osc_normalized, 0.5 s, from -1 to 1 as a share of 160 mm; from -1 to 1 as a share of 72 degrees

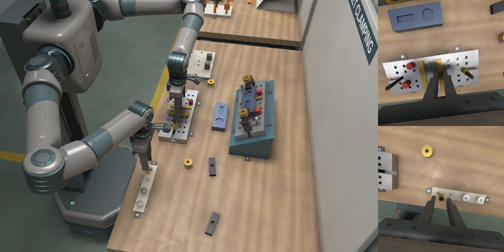R 436 -332 918, 0 1 -100, 0 -100 -1, 35. L 497 -30 912, 0 0 -100, 0 -100 0, 15. Base. Camera 720 -1077 1936, -11 68 -72, 98 17 1

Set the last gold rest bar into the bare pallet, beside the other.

[0.000, 0.000, 0.000, 0.000, 0.000, 0.000, 0.45, 0.001, 0.011, -0.003, 0.000, 0.000, 0.000, 1.00, 0.000, 0.000, 0.000]
